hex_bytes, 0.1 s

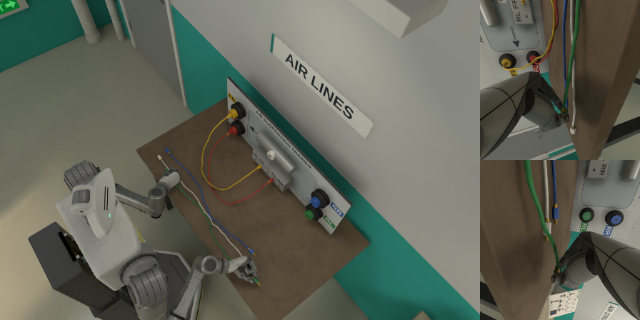R 84 1668 372, 64 54 -55, 65 0 76, 2, tips 16 36 136, 17 60 137, 7 49 66, -11 47 59. L -330 1668 883, -41 54 74, -88 -1 -48, 2, tips 16 -37 134, 17 -62 135, 7 -49 66, -11 -47 59. Base. Camera 2493, 1 87 50, 100 -1 0

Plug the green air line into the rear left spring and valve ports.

800800800800800800FFF800800800800800800800800800800800800800800800800800800FFF80080080080080080080080080080080D801800800800
